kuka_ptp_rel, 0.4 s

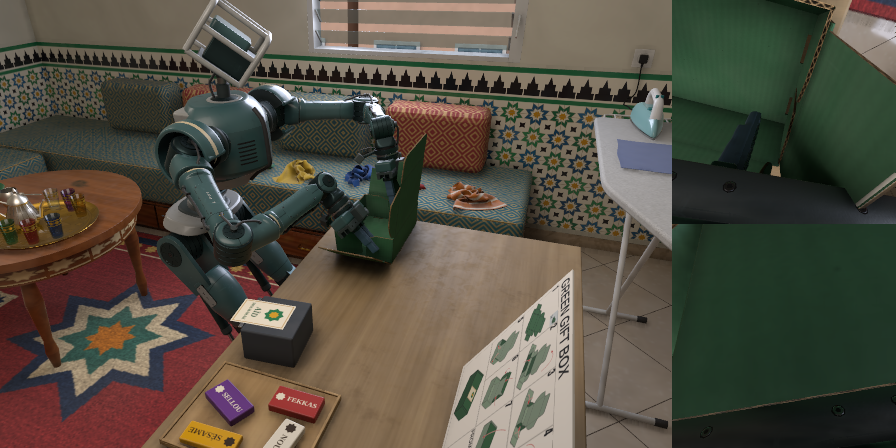R joints 63 36 -74 116 -154 88 -105, 525 -121 41, 71 -4 -71, 5 100 -1, 2. L joints 87 33 -83 98 77 -86 65, 514 105 84, 25 -7 -97, 1 100 -7, 47. Torso joints 290. Base. Camera 892 -1222 725, -35 81 -47, 92 39 -2

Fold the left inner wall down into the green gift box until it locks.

R: PTP_REL {A1 0.36, A2 -0.03, A3 0.24, A4 0.10, A5 0.21, A6 1.22, A7 0.47}
R: GRIP(0.0)
L: PTP_REL {A1 3.03, A2 -0.80, A3 1.54, A4 -2.03, A5 3.24, A6 -4.61, A7 -0.67}
L: GRIP(38.3)
SET_base({forward -0.2, left -0.2, turn_left -0.05})
